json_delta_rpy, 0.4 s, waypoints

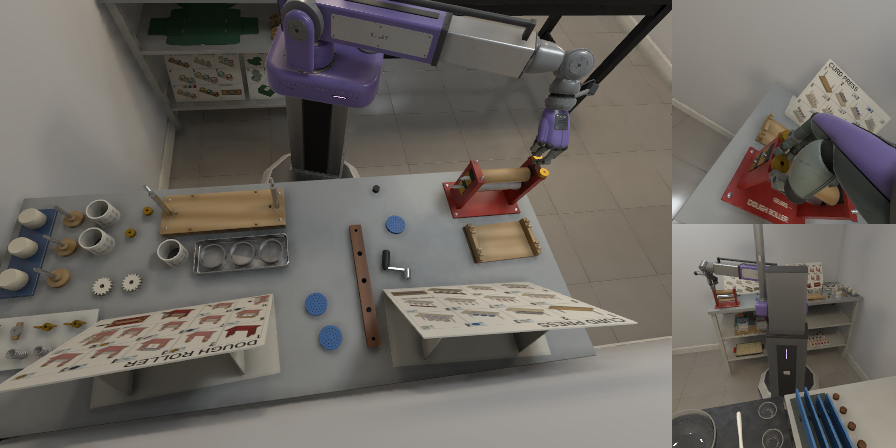R 263 689 1038, -1 1 -100, 98 18 0, 17, tips 15 30 122, 24 62 122, 6 62 122, -8 28 67, -17 30 59. Base. Camera 903 176 1705, -44 -1 -90, -16 98 7

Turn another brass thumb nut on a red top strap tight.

{"arm": {"position": {"x": 2.0, "y": -1.0, "z": 1.2}, "rotation": {"roll": -0.4, "pitch": -0.5, "yaw": -47.6}, "grip": 0.01, "thumb": {"thumb_x": 4.0, "thumb_y": 22.9, "thumb_z": -8.9}, "index": {"index_x": -2.0, "index_y": -10.6, "index_z": -2.1}, "middle": {"middle_x": 0.0, "middle_y": -8.6, "middle_z": -3.0}, "ring": {"ring_x": 0.0, "ring_y": 0.3, "ring_z": -4.0}, "little": {"little_x": 0.0, "little_y": 1.2, "little_z": -1.3}}, "base": {"forward": -0.2, "left": -0.1, "turn_left": 0.0}}
